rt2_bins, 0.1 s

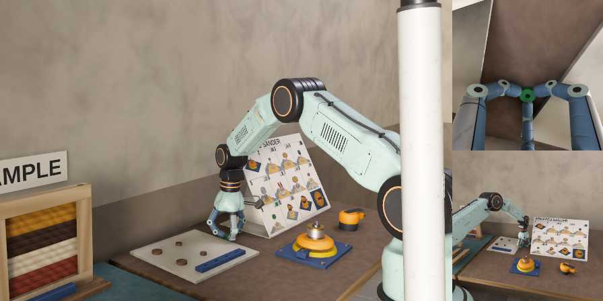R 568 -248 851, 1 -1 -100, 17 99 -1, 22, tips 0 -19 132, 16 10 132, -16 9 133. Base. Camera -204 850 1365, 57 -80 -18, -81 -59 3

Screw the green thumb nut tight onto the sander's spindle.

0 128 128 130 128 128 128 245 128 128 128 128 128 128 128 128 128 128 128 128
